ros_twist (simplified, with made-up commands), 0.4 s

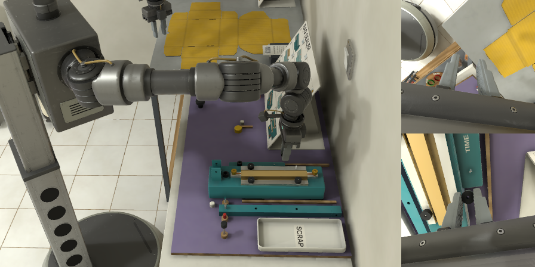R 563 -444 911, -9 4 -100, 46 89 0, 19. L 510 340 985, 0 0 -100, 99 11 0, 28. Base. Camera -154 -1331 1973, 33 68 -65, 88 -48 -6

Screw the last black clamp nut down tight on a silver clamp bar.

right_twist: {linear: {x: 0.007, y: -0.042, z: 0.014}, angular: {x: 0.01, y: 0.25, z: 1.88}}
right_gripper: {position: 0.000}
left_twist: {linear: {x: 0.000, y: 0.000, z: 0.000}, angular: {x: 0.00, y: 0.00, z: 0.00}}
left_gripper: {position: 0.028}
cmd_vel: {linear: {x: 0.000, y: 0.000}, angular: {z: 0.000}}
